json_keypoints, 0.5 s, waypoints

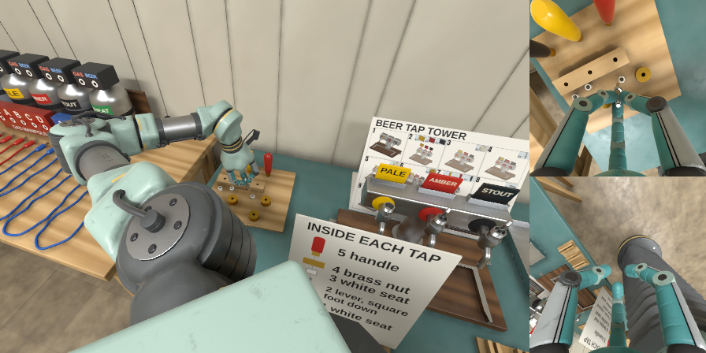R 395 -258 371, 0 0 -100, -99 14 0, 24, tips 0 -20 147, 17 10 147, -17 10 146. L 221 617 107, 20 7 -98, 83 -54 13, 4, tips 0 10 147, 8 -4 147, -8 -5 147. Base. Head 67 44. Camera 56 76 664, 28 66 -70, 92 -40 0
{"right": {"points": [395.6, -258.2, 490.7, 416.7, -261.5, 370.6, 373.6, -255.2, 370.8], "thumb": [0.0, -20.0, 146.9], "index": [17.0, 10.3, 146.5], "middle": [-17.0, 9.6, 146.4]}, "left": {"points": [197.3, 608.2, 224.1, 231.2, 610.4, 108.4, 211.7, 623.2, 105.3], "thumb": [0.0, 10.3, 146.6], "index": [8.3, -4.3, 146.9], "middle": [-8.3, -4.8, 146.9]}, "base": [0.0, 0.0, 0.000], "head": [1.162, 0.770]}

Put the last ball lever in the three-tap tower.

{"right": {"points": [395.9, -258.0, 490.6, 416.9, -261.3, 370.5, 374.0, -255.0, 370.7], "thumb": [0.0, -20.2, 146.9], "index": [16.3, 9.9, 146.3], "middle": [-16.9, 9.7, 146.4]}, "left": {"points": [169.1, 675.7, 228.1, 176.9, 677.2, 107.9, 165.9, 693.9, 109.1], "thumb": [0.0, 2.9, 143.0], "index": [0.8, 1.2, 142.4], "middle": [-0.8, 1.2, 142.4]}, "head": [1.160, 0.770]}
